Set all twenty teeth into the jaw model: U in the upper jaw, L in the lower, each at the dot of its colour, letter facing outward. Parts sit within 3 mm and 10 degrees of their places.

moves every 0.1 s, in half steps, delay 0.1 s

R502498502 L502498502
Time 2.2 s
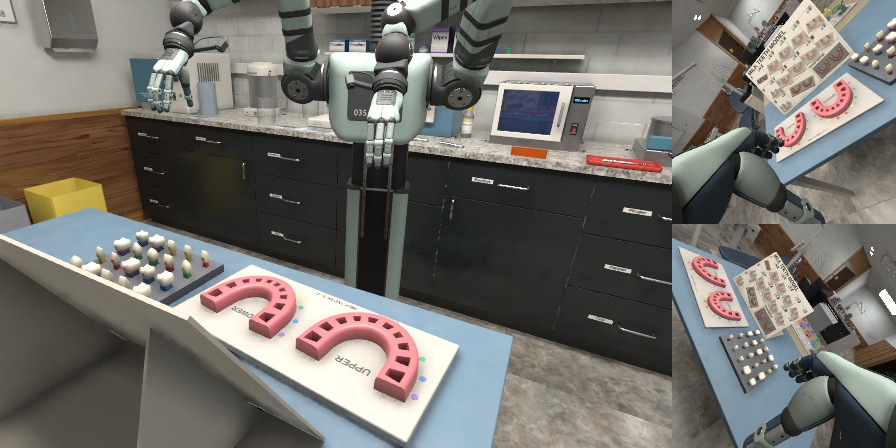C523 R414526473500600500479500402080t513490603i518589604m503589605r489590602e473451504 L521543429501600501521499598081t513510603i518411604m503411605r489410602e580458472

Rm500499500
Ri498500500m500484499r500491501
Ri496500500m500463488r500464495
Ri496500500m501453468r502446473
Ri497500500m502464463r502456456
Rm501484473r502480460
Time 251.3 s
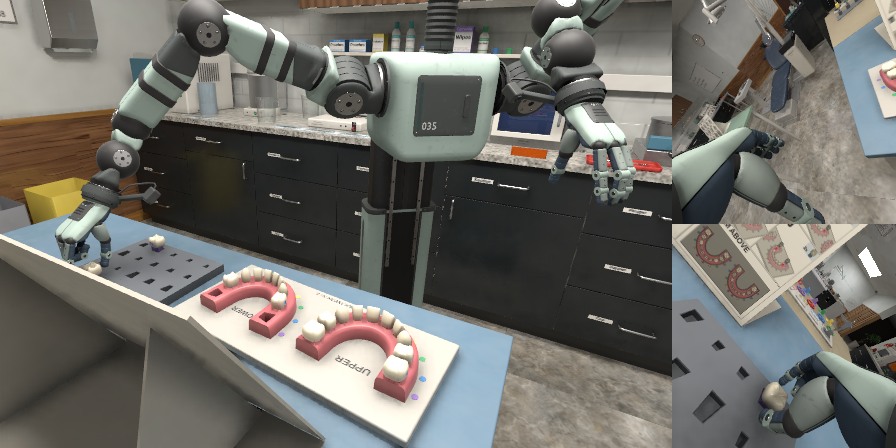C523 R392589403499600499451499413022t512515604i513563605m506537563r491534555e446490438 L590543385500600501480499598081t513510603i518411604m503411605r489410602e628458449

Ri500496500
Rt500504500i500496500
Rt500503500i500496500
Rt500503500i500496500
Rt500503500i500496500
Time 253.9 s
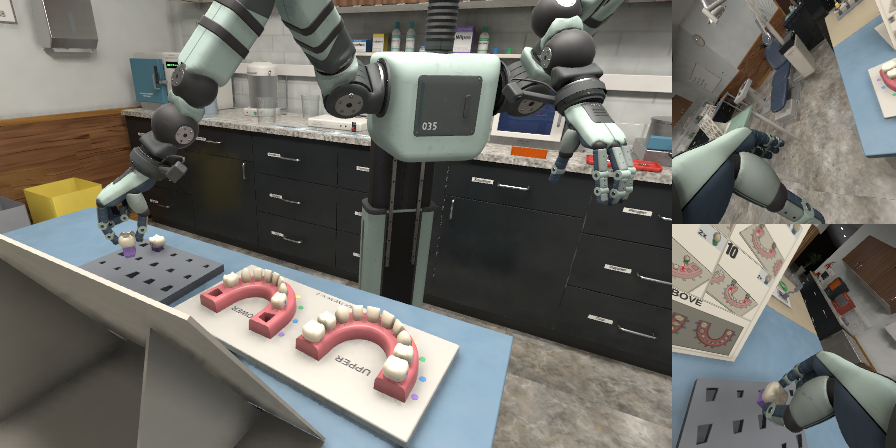C523 R416570396499600499404499471011t513522604i513556605m506538553r491536547e479467422 L590543385500600501480499598081t513510603i518411604m503411605r489410602e627458449

R552498489500538500500
R552496489500536500500
R552496487500536500500
R552498489500538500500
R552498487500538498500
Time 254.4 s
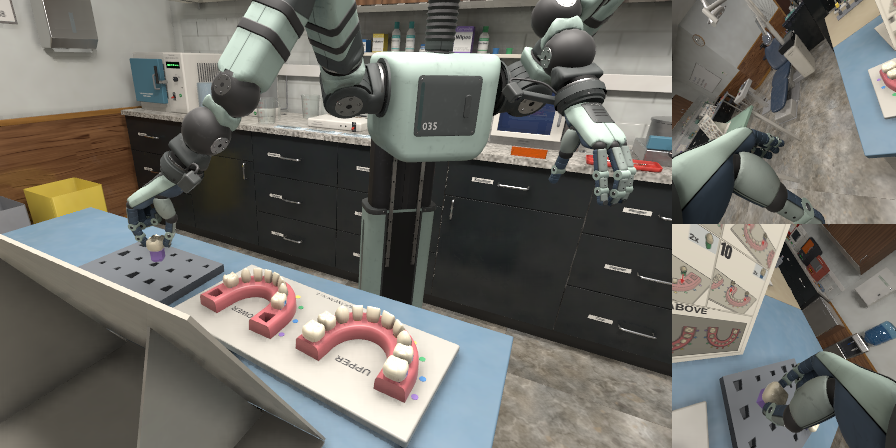C523 R430570393499600499400499505011t513522604i513556605m506538553r491536547e493467416 L590543385500600501480499598081t513510603i518411604m503411605r489410602e627458449

R552498487500536498500
R550498489500536500500
R550498489500536500500
R552502489500538500500
R552506487500538500500
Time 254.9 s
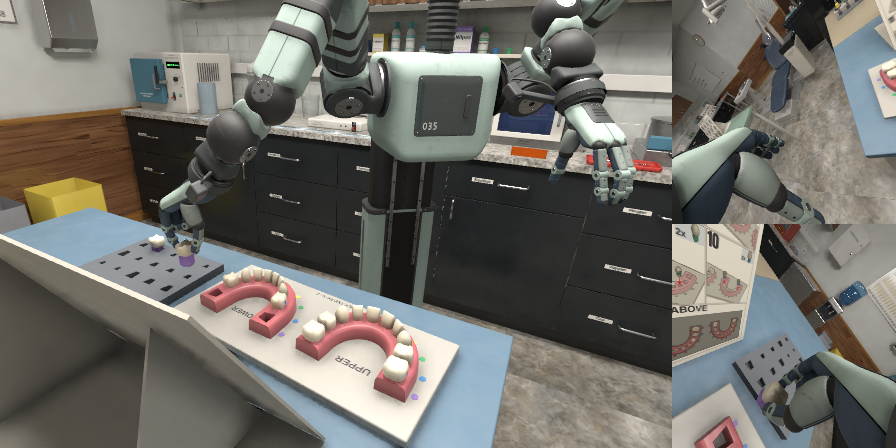C523 R443570389499600499408500539012t513522604i513556605m506538553r491536547e501469413 L590543385500600501480499598081t513510603i518411604m503411605r489410602e627457449

R546516490500532500500
R536528494500526498500
R522534498500518498500
R510530500
R502522502
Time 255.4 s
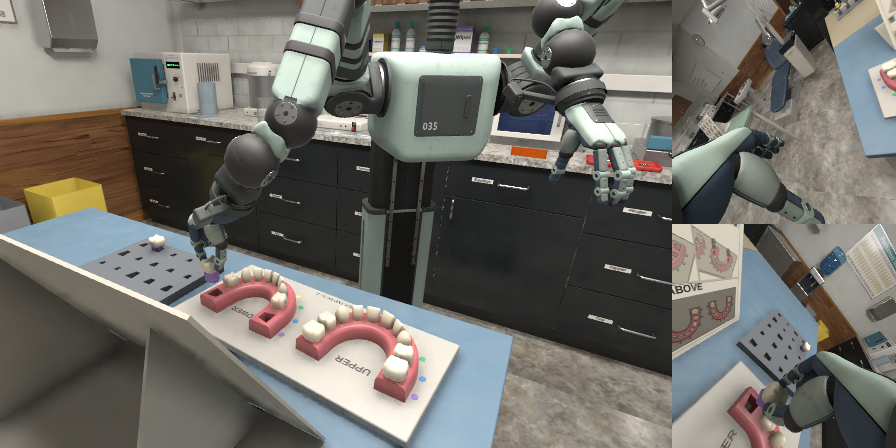C523 R453577386500600499420500560012t513522604i513556605m506538553r491536547e503474409 L590543385500600501480499598081t513510603i518411604m503411605r489410602e627457449

R502512502
R502506502
hold
hold
hold
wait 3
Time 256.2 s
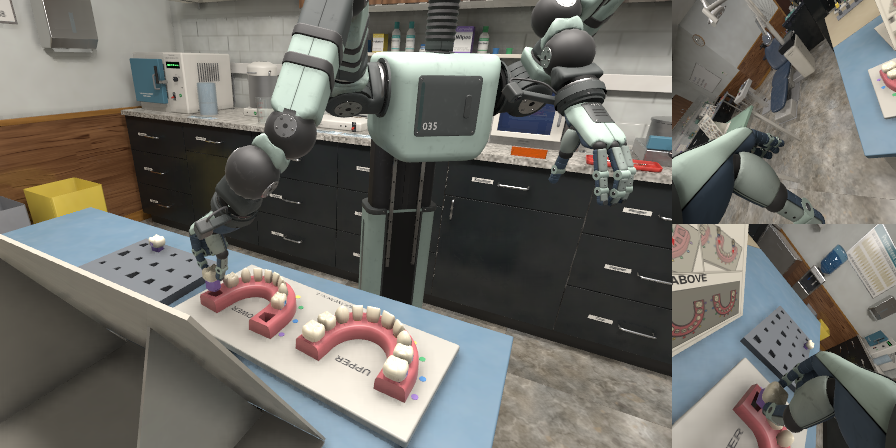C523 R453579386500600499420500559012t513522604i513556605m506538553r491536547e502477408 L590543385500600501480499598081t513510603i518411604m503411605r489410602e627457449

hold
R502502504500500502500
R504504504
R504508502500500502500
R502512502
R500516502
R500518504
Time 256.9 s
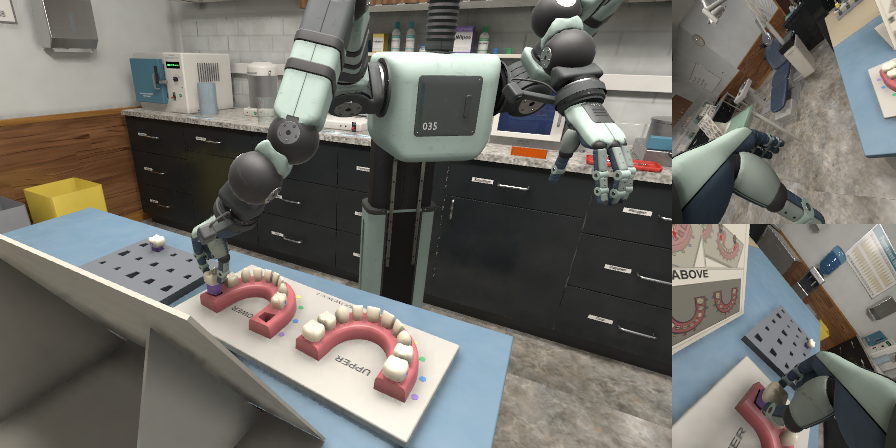C523 R453582386499600500420499560012t513522604i513556605m506538553r491536547e502479406 L590543385500600501480499598081t513510603i518411604m503411605r489410602e627457449

R500518502
R502516502
R502510504t502514496
R502504504
hold
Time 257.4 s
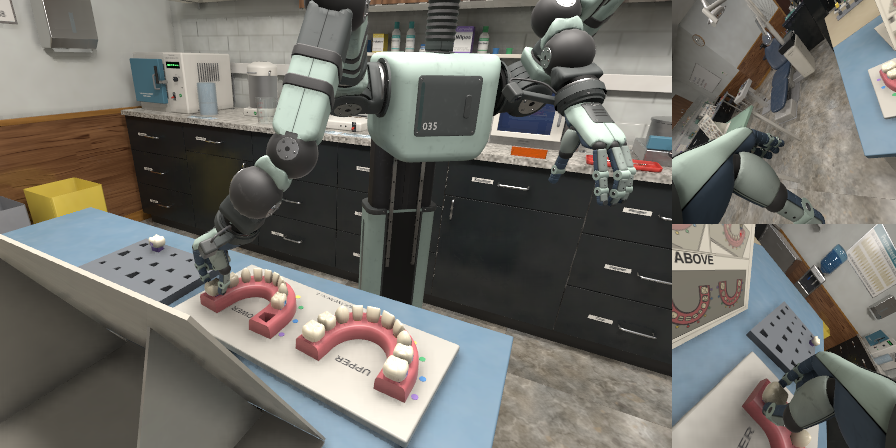C523 R453586386498600499420499560012t513522604i513556605m506538553r491536547e501482405 L590543385500600501480499598081t513510603i518411604m503411605r489410602e627457449

hold
Rt501510497i501490497
Rt500504499i500497499
Rt500499500i500501500
hold
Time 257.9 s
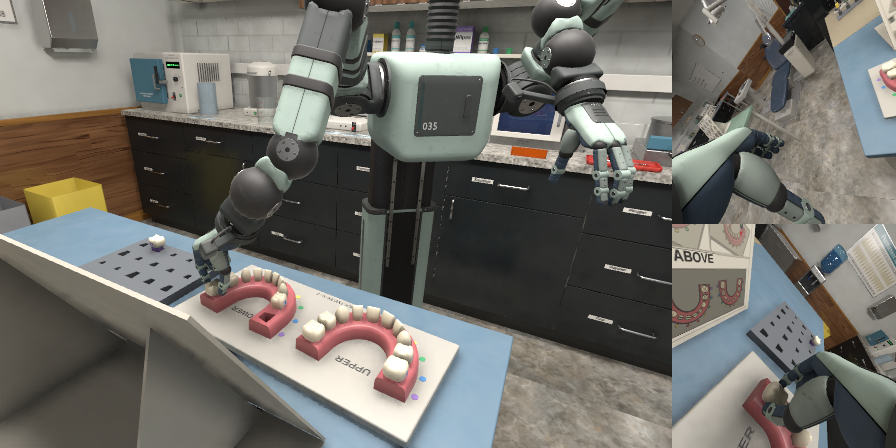C523 R453586386499600499420499560013t513522604i513556605m506538553r491536547e501482405 L590543385500600501480499598081t513510603i518411604m503411605r489410602e627457449

Rt500499500i500501500
Ri500501500
Rt500497500i500503500
Rt500494500i500506500m500499503r500499502
Rm500499506r500499504
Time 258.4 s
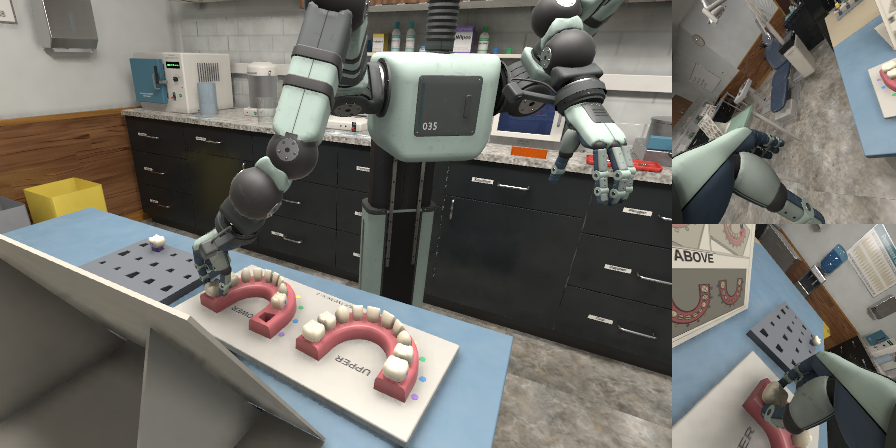C523 R453586386499600499420499560017t513519604i513559605m506538553r491536547e501482405 L590543385500600501480499598081t513510603i518411604m503411605r489410602e627457449

Rm500498506r500499504
Rm500499506r500499505
Rr500499504
R502496502m499501503r500499504
R502486502
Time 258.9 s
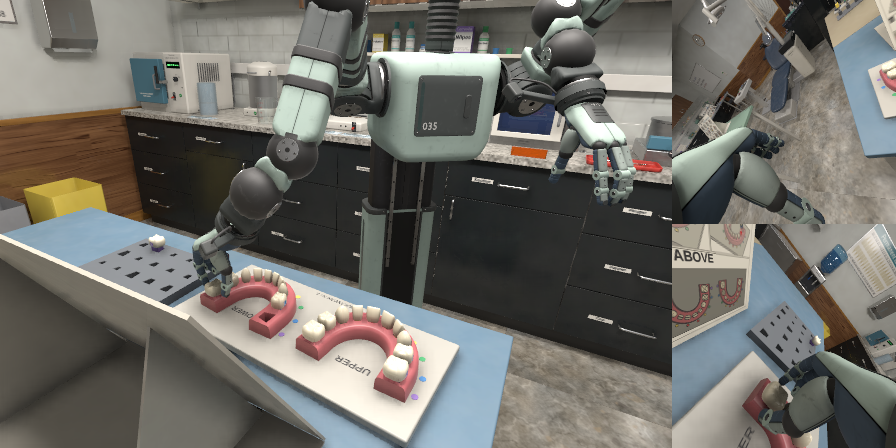C523 R453586386499600499420499560023t513514604i513564605m506536561r491534554e501482405 L590543385500600501480499598081t513510603i518411604m503411605r489410602e627457449

R500474504
R496458508500506500500
R488446516500516500500
R474452528500526500500
R464470540500534500500
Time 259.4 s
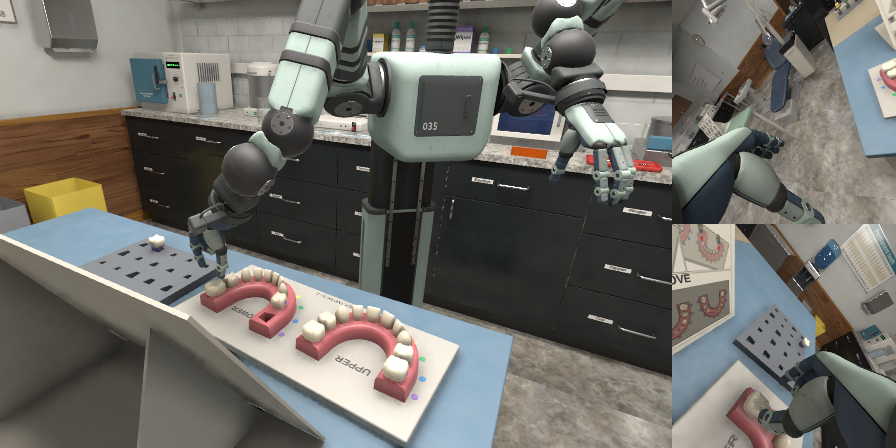C523 R450576390499600500426499568023t513514604i513564605m505537562r491534555e499475409 L590543385500600501480499598081t513510603i518411604m503411605r489410602e627457449

R458482546500538500500
R456490548500540500500
R456494548500540502500
R458496548500538502500
R458498548500538500500
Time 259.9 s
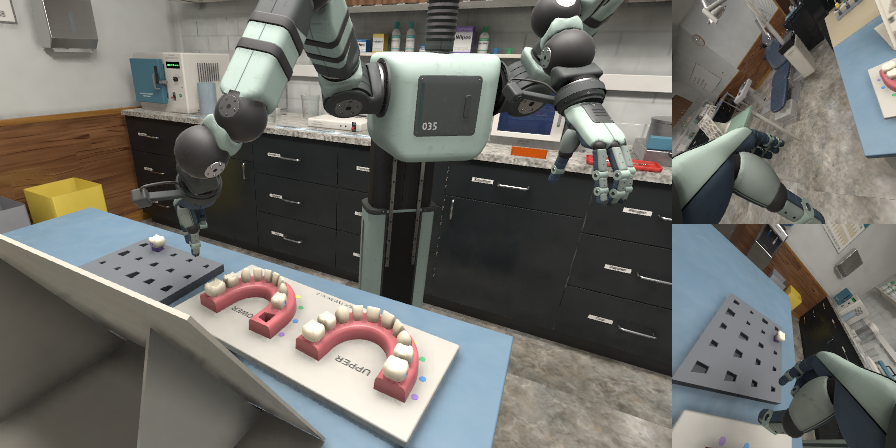C523 R440574401498600500452499588023t513514604i513564605m505537562r491534555e489474412 L590543385500600501480499598081t513510603i518411604m503411605r489410602e627457449

R458498548500538500500
R457498550500540500500
R456498548500538500500
R458498548500538500500
R458498548500538500500
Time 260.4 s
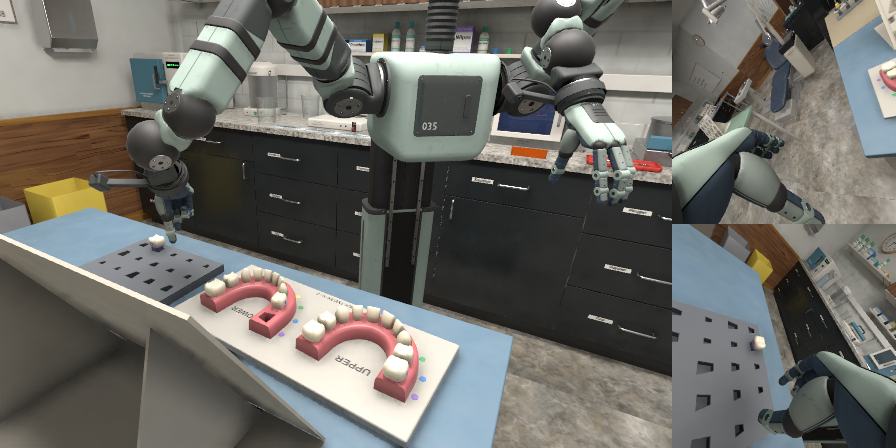C523 R428574413499600501486499599023t513514604i513564605m505537562r491534555e475476416 L590543385500600501480499598081t513510603i518411604m503411605r489410602e627458449

R459498550498538500500
R459498550498538500500
R458498548500540502500
R460500546500538502500
R462506544500538500500
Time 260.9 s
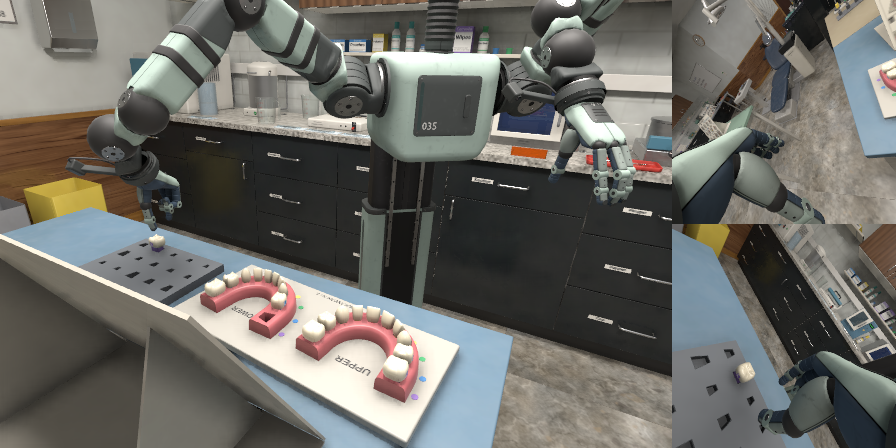C523 R415574427499600500526500597023t513514604i513564605m505537562r491534555e460481425 L590543385500600501480499598081t513510603i518411604m503411605r489410602e628458449

R466510540500538500500
R474518532500530500500
R484522520500522500500
R494520510
R500514504
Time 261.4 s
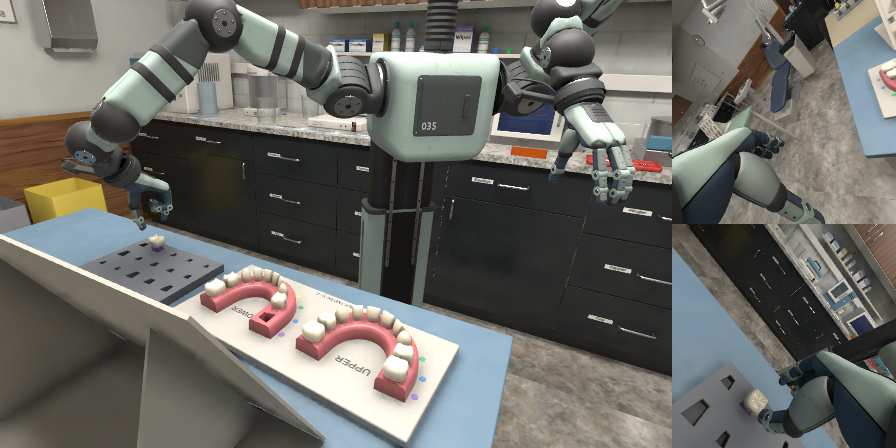C523 R409579434500600501548500588023t513514604i513564605m505537562r491534555e452488429 L590543385500600501480499598081t513510603i518411604m503411605r489410602e628458449

R504506502
hold
hold
hold
hold
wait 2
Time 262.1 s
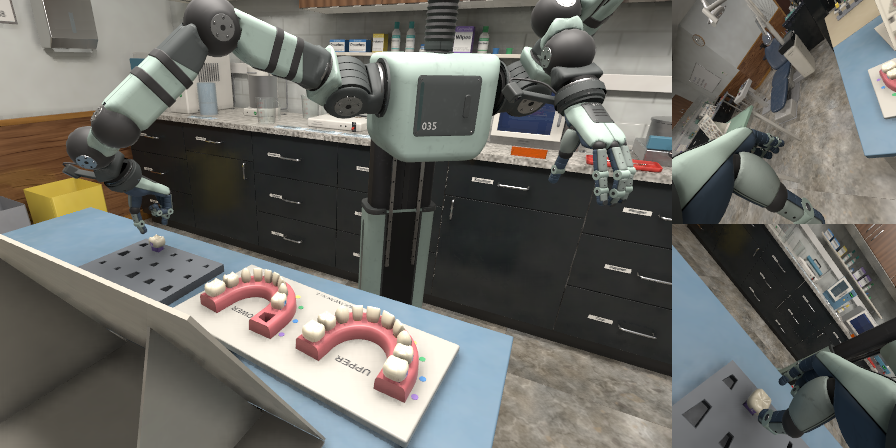C523 R409580434500600501548500588023t513514604i513564605m505537562r491534555e451490429 L590543385500600501480499598081t513510603i518411604m503411605r489410602e628458449

R500512502
R500526502
R500532504500502500500
R502530504
R502522502
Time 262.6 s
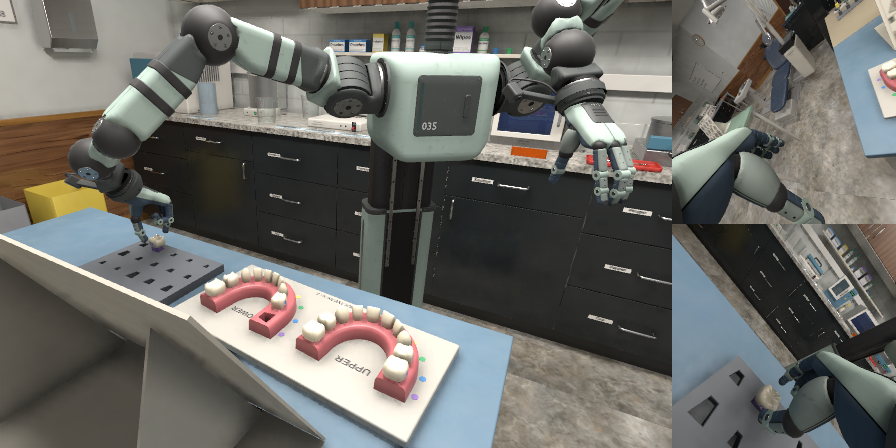C523 R409586434500600501549499587023t513514604i513564605m505537562r491534555e450493429 L590543385500600501480499598081t513510603i518411604m503411605r489410602e628458449

R502514502
R502506502
hold
hold
R502498504
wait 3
Rt500503500i500497500
Rt500505500i500496500
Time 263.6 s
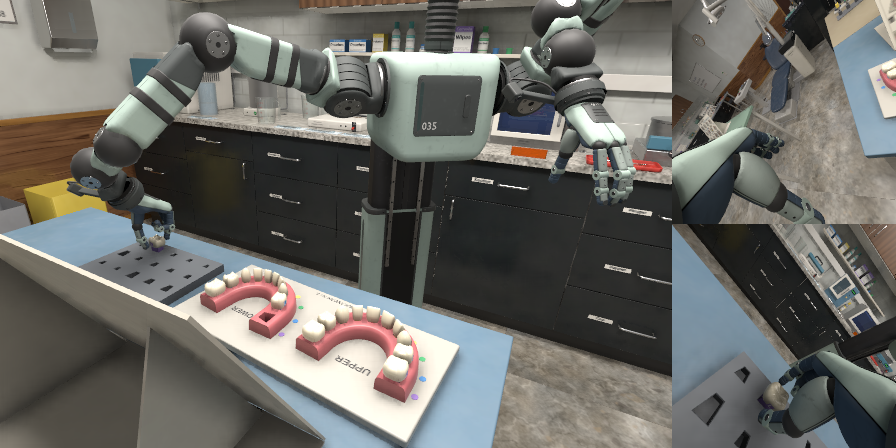C523 R409589434500600501549500587023t513514604i513564605m505537562r491534555e449496429 L590543385500600501480499598081t513510603i518411604m503411605r489410602e628458449

Ri500496500
Rt500504500i500496500
Rt500504500i500496500
Ri500496500
Rt500504500i500496500
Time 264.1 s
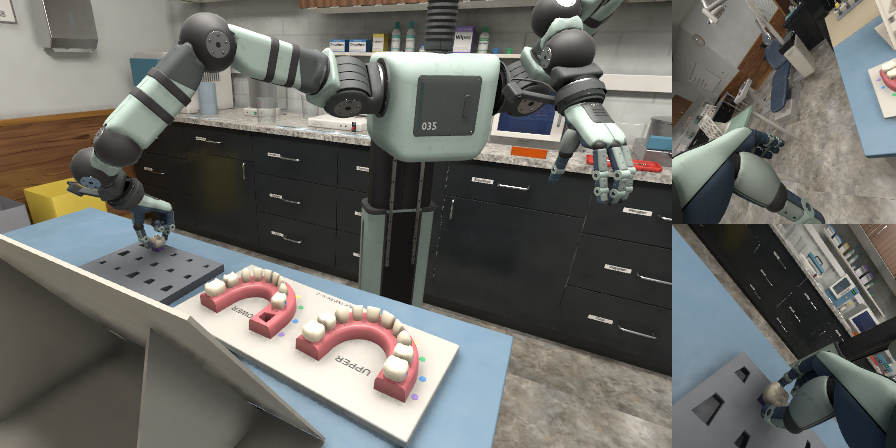C523 R409589434500600501549500587014t513521604i513558605m505537562r491534555e449496429 L590543385500600501480499598081t513510603i518411604m503411605r489410602e628458449

Rt500501500i500496500
R502490502t500503499i500497499
R502474502t501508498i501492498m500500498r500500498
R504456500500494500500t501514496i502487496m500500497
R508438496500488500500r500500497
R522432486500478500500t501514496i502487496m500500497
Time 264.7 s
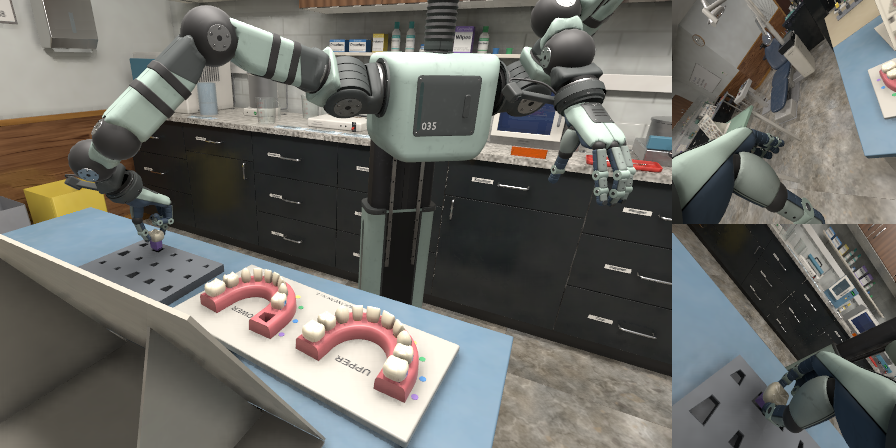C523 R409584433500600501547500588011t513522604i513556605m505537561r491534554e450492429 L590543385500600501480499598081t513510603i518411604m503411605r489410602e628458449

R540436470500468500500i501487496r500500498
R552452457500464500500t501513497m500500497r500500498e564446471
R557472449500462500500r500500498
R559488447500462500500
R559494447500462500500m501500498r500501498
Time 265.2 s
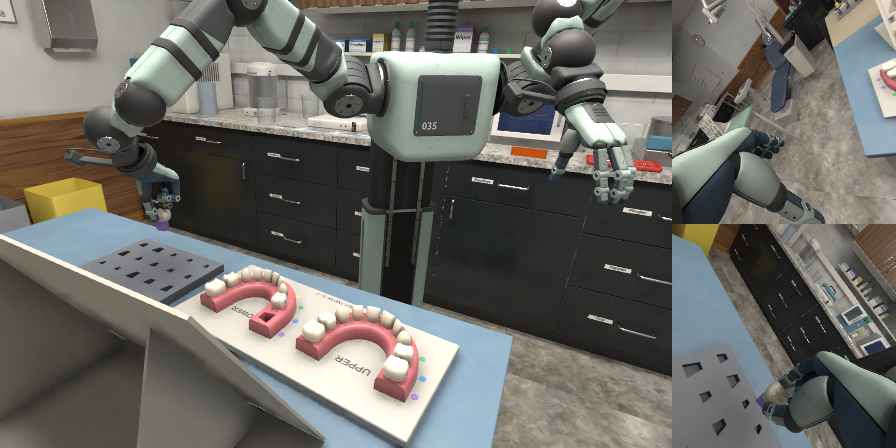C523 R421571423499600500517500599011t513523604i513556605m505537556r491534550e467476422 L590543385500600501480499598081t513510603i518411604m503411605r489410602e628458449

R559496447500464500500
R561498449500464500500
R563498447498462500500m500500498r500501498
R561496447498462500500
R559496447500462498500
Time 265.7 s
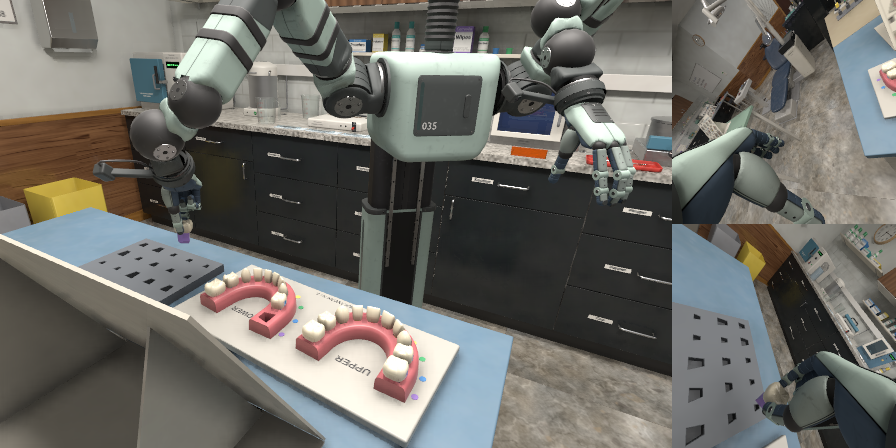C523 R437570408499600499482500598011t513523604i513556605m506537554r491535548e482472416 L590543385500600501480499598081t513510603i518411604m503411605r489410602e627457449

R561498447500462498500
R561498447498464500500
R559498449498464500500
R559496449500462500500
R561496447500462500500
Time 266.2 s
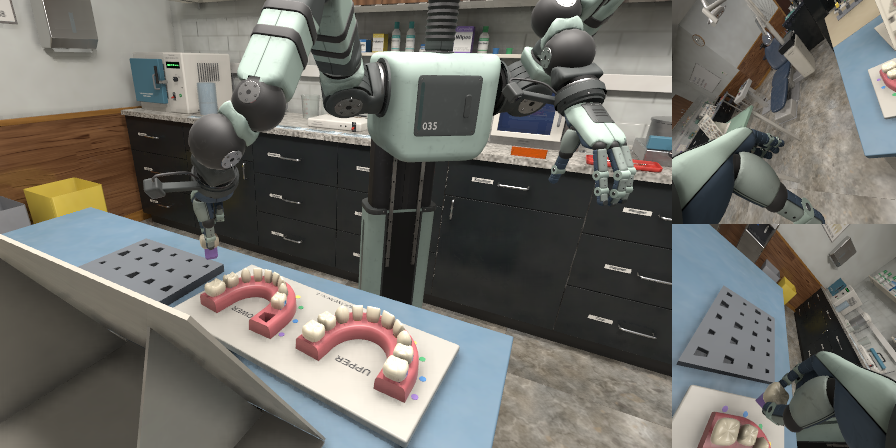C523 R451570394499600499453501588011t513523604i513556605m506537553r491535547e494471412 L590543385500600501480499598081t513510603i518411604m503411605r489410602e627457449

R561498445498462500500
R559498447498462500500
R561500447500464500500
R563504445500464500500
R557516451498468500500
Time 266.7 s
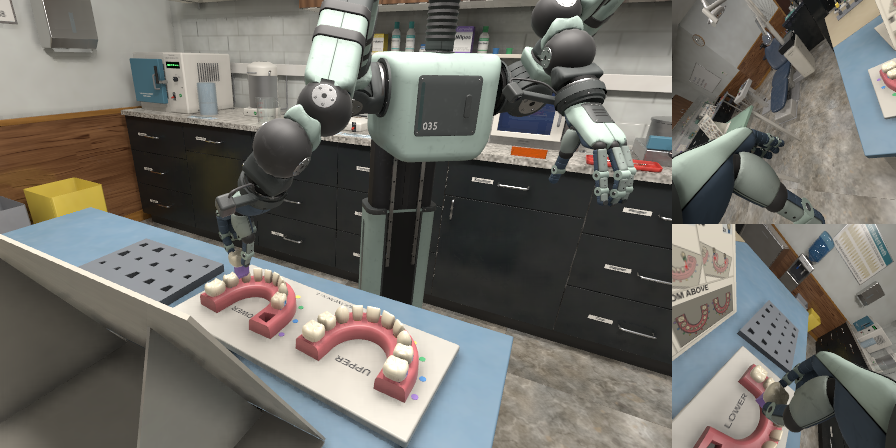C523 R467570379499600499425500566011t513523604i513556605m506537553r491535547e510473410 L590543385500600501480499598081t513510603i518411604m503411605r489410602e627457449

R540530466498478500500
R522536482500488500500
R508530494500494500500
R502522502
R500514504
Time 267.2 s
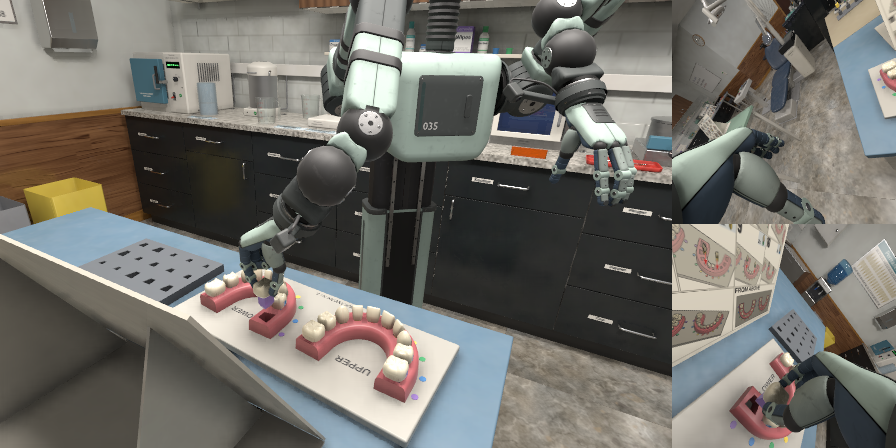C523 R476577370499600499414500552011t513523604i513556605m506537553r491535547e517479407 L590543385500600501480499598081t513510603i518411604m503411605r489410602e627457449

R500508504
hold
hold
hold
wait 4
R500500500502500498500
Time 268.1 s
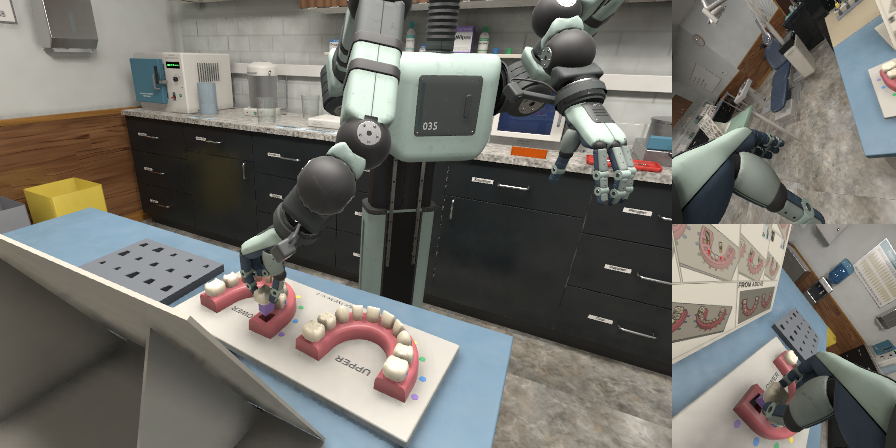C523 R476579371499600498414500552011t513523604i513556605m506537553r491535547e516481406 L590543385500600501480499598081t513510603i518411604m503411605r489410602e627457449

R500504500504498496500
R500510502
R500514502
R500516502
R502518502
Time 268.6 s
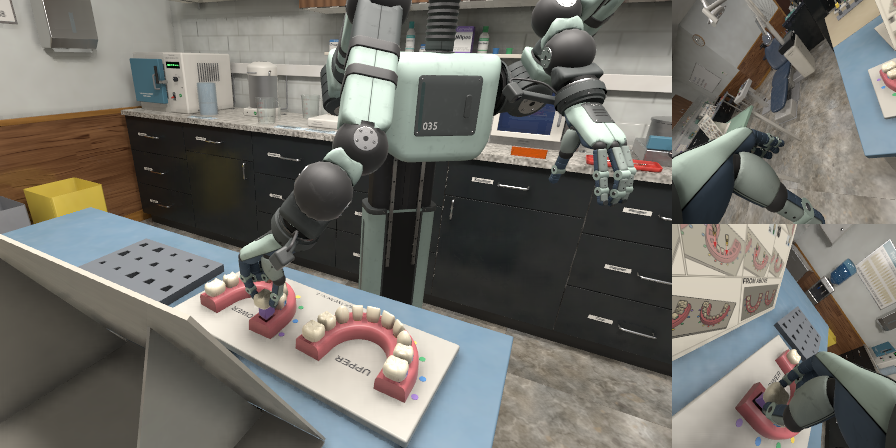C523 R476581370501600500414501551011t513523604i513556605m506537553r491535547e515483405 L590543385500600501480499598081t513510603i518411604m503411605r489410602e627457449

R502518504
R500516504
R500510502
Rt500513496m500501500r500501500
R502500502
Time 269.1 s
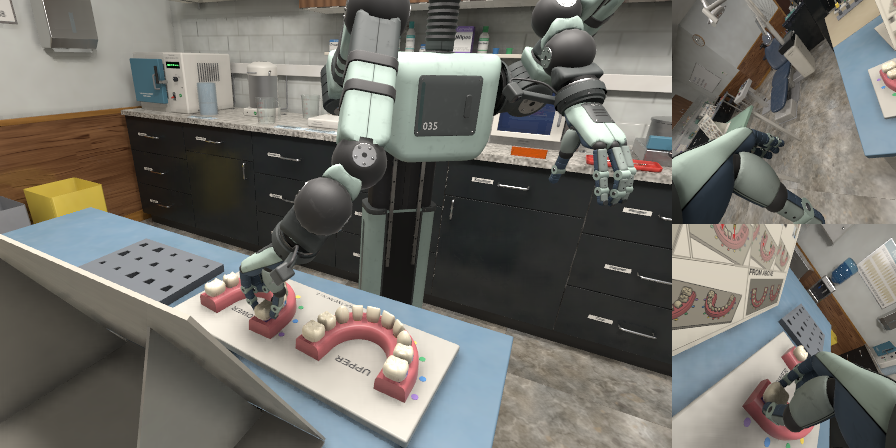C523 R476586370501600500414501551011t513523604i513556605m506537553r491535547e515486403 L590543385500600501480499598081t513510603i518411604m503411605r489410602e627457449

hold
hold
hold
Rt500507498i501493498
Rt500500501i500499500
Rt500499500i500501500
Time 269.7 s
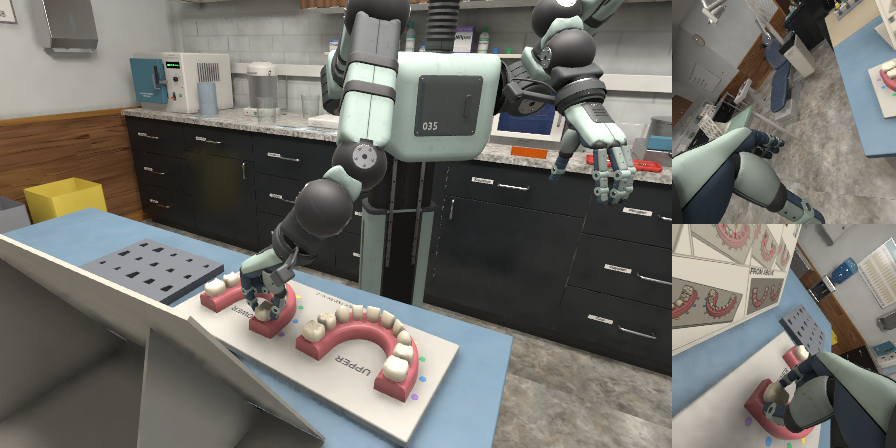C523 R476586370501600500414501551012t512522604i513556605m506538553r491536547e515486403 L590543385500600501480499598081t513510603i518411604m503411605r489410602e627457449

hold
Rt500500499i500501500
Rt500499500i500501500
Rt500496500i500504500
hold
Rm500499503r500499502
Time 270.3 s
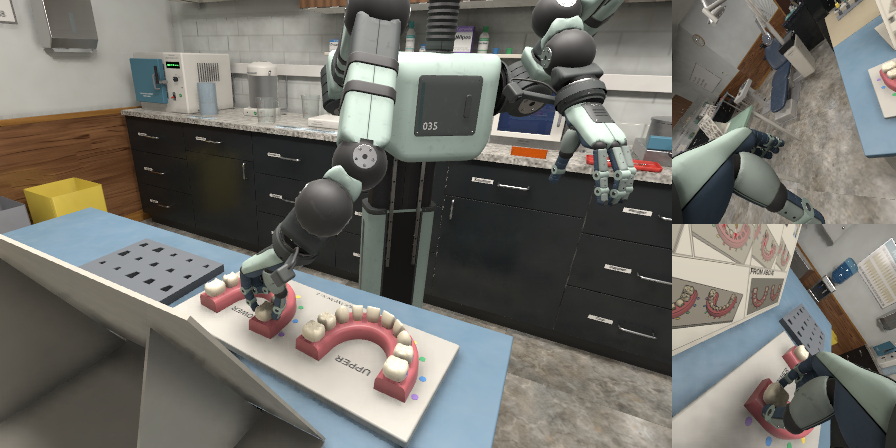C523 R476586370501600500414501551016t512520604i512559605m506538553r491536547e515486403 L590543385500600501480499598081t513510603i518411604m503411605r489410602e627457449

Rm500500505r500499504
R500494504t500499500i500501500m500500505r500499504
R500486504m500500505r500499505
R500470502m500499504r500499504e510486508
R502454502m500499503r500499504e514476514
